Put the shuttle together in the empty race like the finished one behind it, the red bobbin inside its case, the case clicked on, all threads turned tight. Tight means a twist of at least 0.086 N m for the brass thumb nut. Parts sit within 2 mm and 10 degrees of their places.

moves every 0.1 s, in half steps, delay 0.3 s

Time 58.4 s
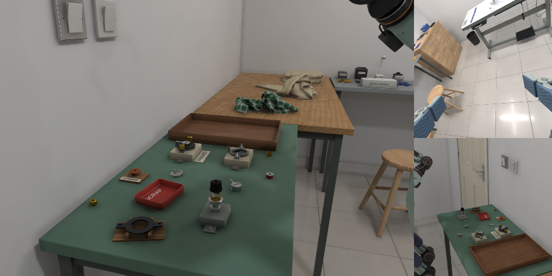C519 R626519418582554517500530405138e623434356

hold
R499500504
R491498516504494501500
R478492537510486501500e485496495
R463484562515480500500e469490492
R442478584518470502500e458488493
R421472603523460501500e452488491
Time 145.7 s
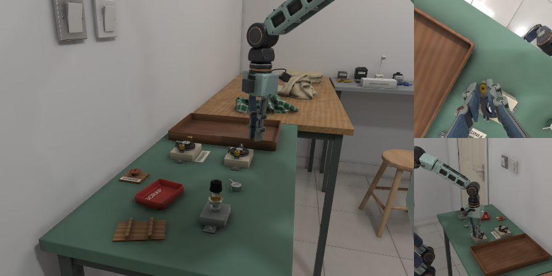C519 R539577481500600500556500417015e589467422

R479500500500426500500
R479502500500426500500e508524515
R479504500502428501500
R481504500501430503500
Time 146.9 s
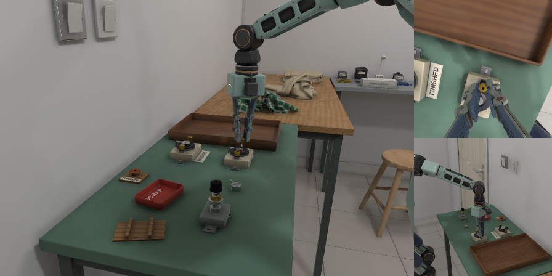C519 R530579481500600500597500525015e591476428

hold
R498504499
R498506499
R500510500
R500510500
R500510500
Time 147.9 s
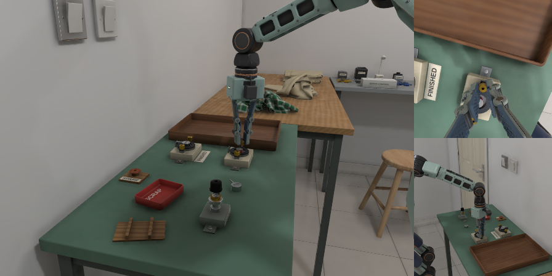C519 R529581481500600500597500525015e591477428

R500504500498606499500e482484490
R500504500498610499500
R500504500499610497500
R500504500499610497500
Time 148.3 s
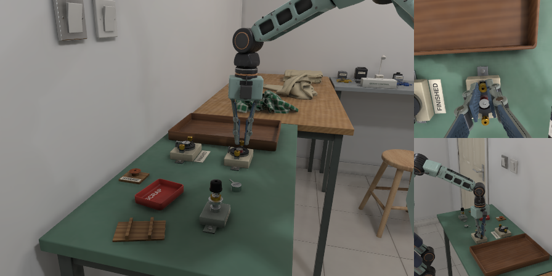C519 R529581481500600500598500482015e589476427

R500504500499610497500
R500504500498608499500e476490488
R501504498498610499500
R501504498498610499500
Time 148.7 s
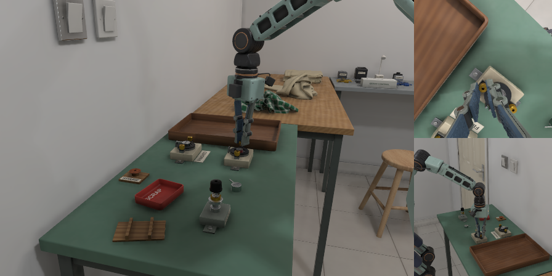C519 R529581481500600500554500416015e583471425

R500504500499610497500
R498504499497610497500
R500504500498608499500
R500504500498608499500e478496489
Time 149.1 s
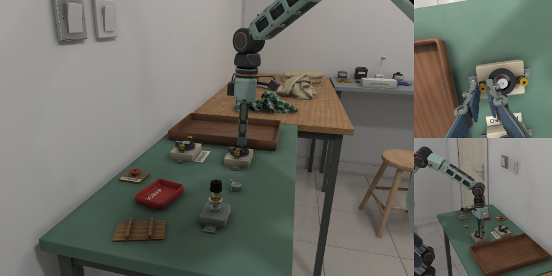C519 R529581481499600501474501403015e578468421

R500504500498610499500
R500504500498608499500
R498504499498610499500
R498504499498608499500
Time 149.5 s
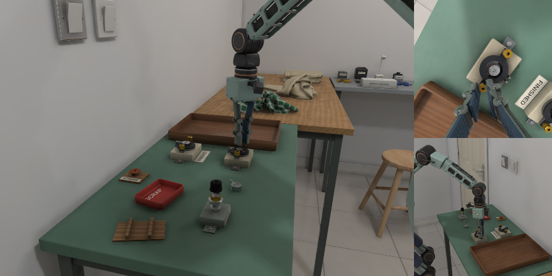C519 R529580481500600500412500453015e572467418

R500504500498610499500
R500504500501608498500
R500504500499608497500e473502487
R500504500498610499500
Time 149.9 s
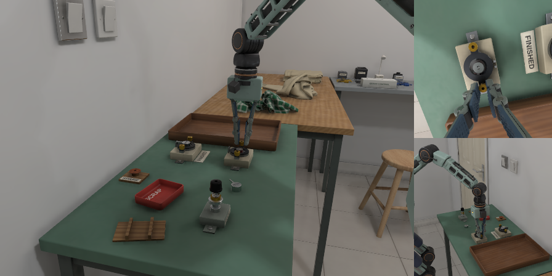C519 R529580481500600500406500533015e565466415

R500504500498610499500
R500504500499610497500
R500504500499610497500
R500504500499608497500
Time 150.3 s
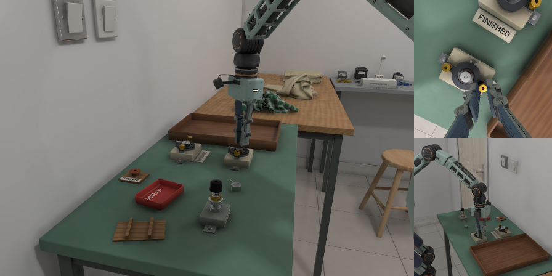C519 R529580481499600500460500592015e559466412

R500504500501608498500
R500504500500610500500e476506488
R500504500498610499500
R500504500498602499500
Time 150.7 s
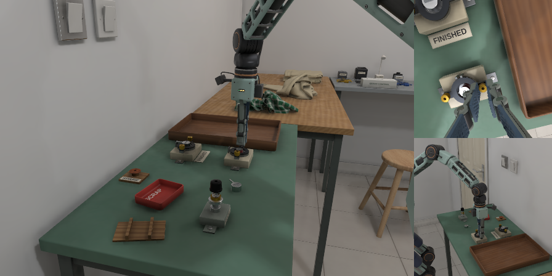C519 R529580481500600500540500592015e553467409

R500504500501562498500
R500504500501522498500
hold
hold
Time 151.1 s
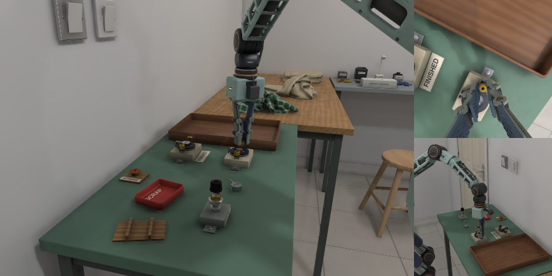C519 R529580481499600500592500539015e547469406

R500504500500500500510
R500504500500500500507
hold
hold
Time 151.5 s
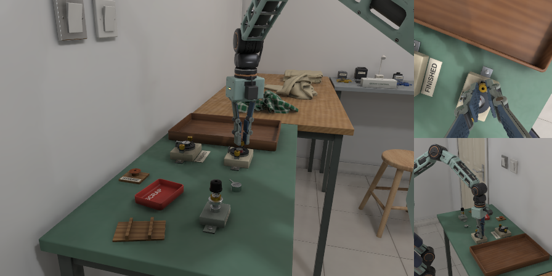C519 R529580481500600500594500535015e546469406

R500500500500492500500
R500500500500452500500
R500500500500412500500
R500498500500394500500
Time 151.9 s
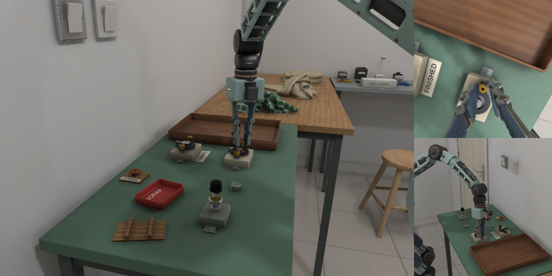C519 R529581481500600500594500535022e546469406

R500498500500392500500
R500500500500392500500
R500500500499392502500
R500500500499392502500
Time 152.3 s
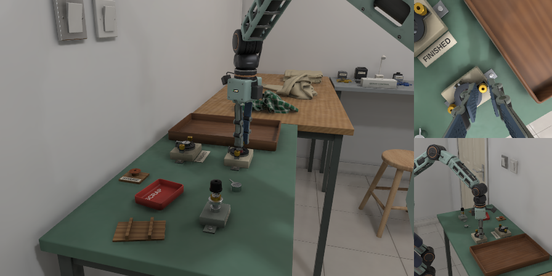C519 R529581481500600500552500585022e550468408

R500500500502394501500
R500500500502392501500
R500500500500392500500
R500500500499390502500
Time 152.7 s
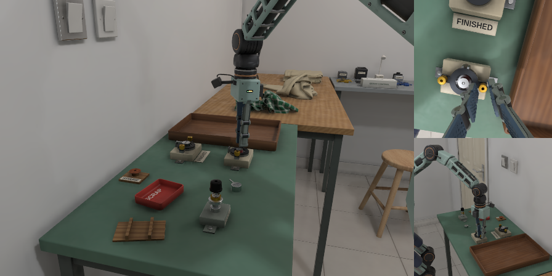C519 R529581481500600500472500596022e556467411

R500500500499392502500
R500498500500392500500
R500500500502390501500
R500500500502390501500
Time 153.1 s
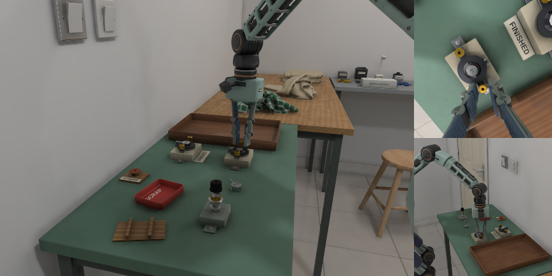C519 R529581481500600500410500545022e562466414

R500500500500392500500
R500500500500392500500e534508519
R500500500499392502500
R502500501499392502500
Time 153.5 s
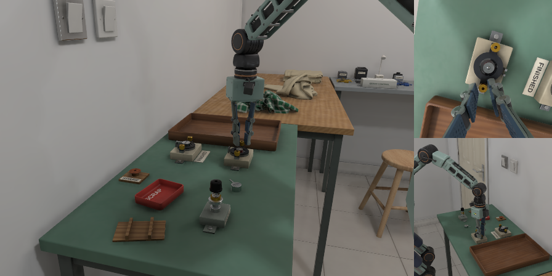C519 R529581481500600500407500463022e567466416

R500500500502390501500
R500500500502392501500
R500500500502390501500
R500500500500390500500
